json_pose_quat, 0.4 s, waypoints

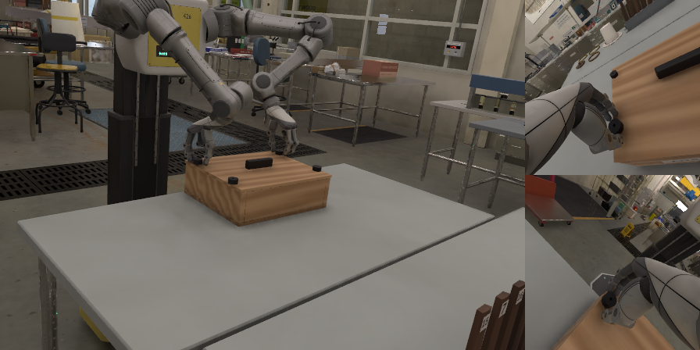R 544 -162 126, -2 1 -100, -97 -24 2, 35, tips 14 25 134, 26 76 135, 7 76 136, -11 44 71. L 562 161 127, 2 -1 -100, -97 -25 -2, 35, tips 14 -25 134, 25 -77 136, 6 -76 135, -11 -44 71. Base. Camera 1680 -981 529, -69 66 -30, 67 74 10
{"right": {"position": [0.544, -0.162, 0.126], "rotation": [0.004, 0.786, -0.618, -0.009], "gripper": 0.035, "thumb": [0.014, 0.025, 0.134], "index": [0.026, 0.076, 0.135], "middle": [0.007, 0.076, 0.136], "ring": [-0.011, 0.044, 0.071]}, "left": {"position": [0.562, 0.161, 0.127], "rotation": [0.002, -0.789, 0.614, -0.013], "gripper": 0.035, "thumb": [0.014, -0.025, 0.134], "index": [0.025, -0.077, 0.136], "middle": [0.006, -0.076, 0.135], "ring": [-0.011, -0.044, 0.071]}, "base": [0.000, 0.000, 0.000]}

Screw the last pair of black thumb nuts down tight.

{"right": {"position": [0.544, -0.163, 0.127], "rotation": [0.010, 0.918, -0.396, -0.005], "gripper": 0.020, "thumb": [0.016, 0.033, 0.134], "index": [0.026, 0.068, 0.135], "middle": [0.007, 0.066, 0.136]}, "left": {"position": [0.560, 0.160, 0.128], "rotation": [0.012, -0.920, 0.393, -0.005], "gripper": 0.022, "thumb": [0.016, -0.032, 0.134], "index": [0.025, -0.067, 0.136], "middle": [0.006, -0.069, 0.135], "ring": [-0.011, -0.044, 0.072]}}
